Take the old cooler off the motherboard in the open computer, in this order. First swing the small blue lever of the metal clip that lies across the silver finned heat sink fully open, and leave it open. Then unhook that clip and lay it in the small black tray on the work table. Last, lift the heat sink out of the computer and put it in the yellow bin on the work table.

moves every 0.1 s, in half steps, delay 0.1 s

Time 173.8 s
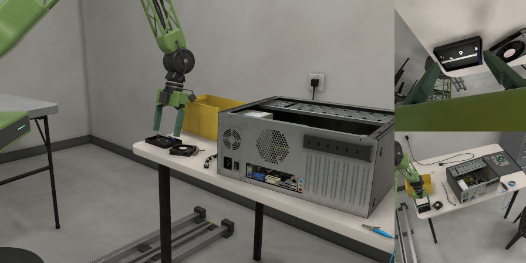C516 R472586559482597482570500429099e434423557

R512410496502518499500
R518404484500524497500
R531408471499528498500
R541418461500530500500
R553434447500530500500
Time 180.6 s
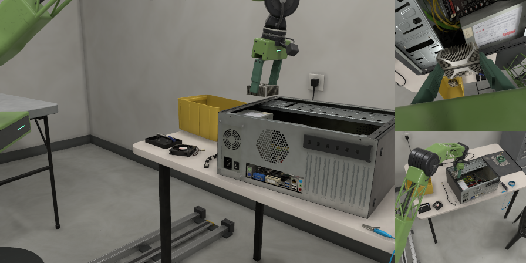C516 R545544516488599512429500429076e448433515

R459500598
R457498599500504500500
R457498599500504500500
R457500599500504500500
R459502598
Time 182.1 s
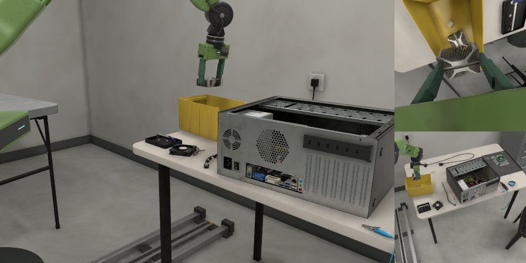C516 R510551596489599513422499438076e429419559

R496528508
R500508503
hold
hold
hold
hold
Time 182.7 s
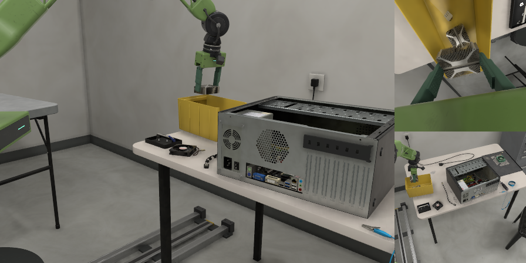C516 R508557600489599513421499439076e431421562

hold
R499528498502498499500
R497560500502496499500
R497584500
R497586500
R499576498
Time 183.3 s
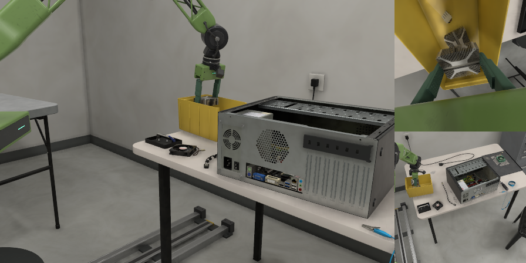C516 R508571600489598514422500437076e435426564

R500562500
R500542500
R500526500
R500518500
R500518500500500500514
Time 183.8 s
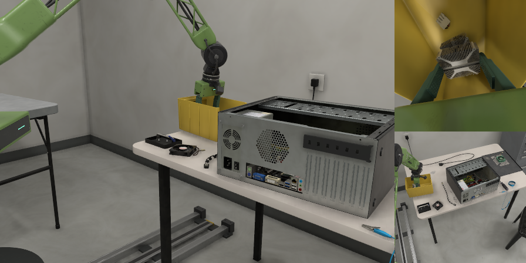C516 R508584600489598514422500437076e442434566

R500512500
hold
hold
hold
hold
R500470500
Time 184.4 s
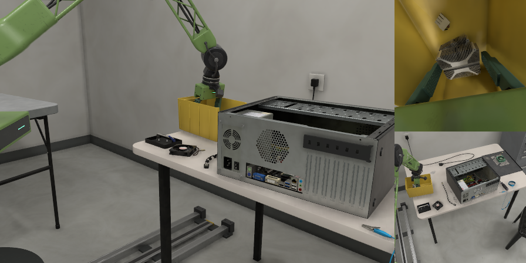C516 R508586600489598514422500437090e443436567

R500438500
R500416500
R500414500
R499410498
R500412500
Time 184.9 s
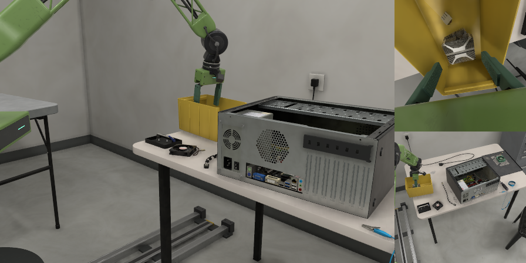C516 R508570600489598514422500437090e436427564

R500432500
R500452500
R500476500
hold
hold
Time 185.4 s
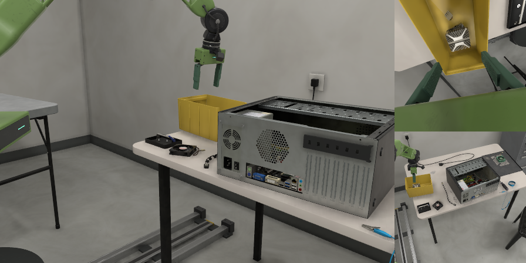C516 R508554599489598514422500437090e429419561

hold
hold
hold
hold
hold
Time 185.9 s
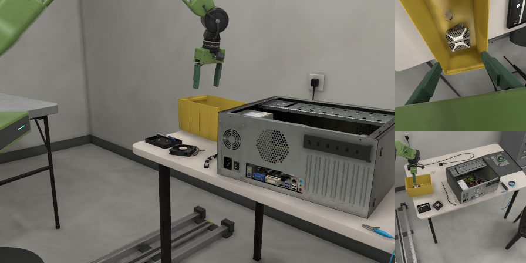C516 R508554599489598514422500437090e429420561

hold
hold
hold
hold
hold
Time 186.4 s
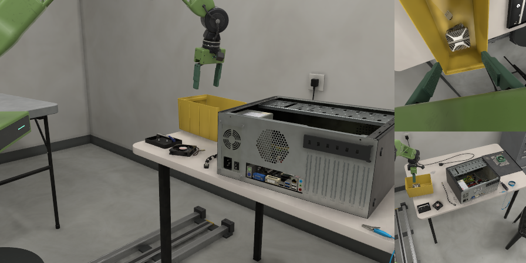C516 R508554599489598514422500437090e429420561

done
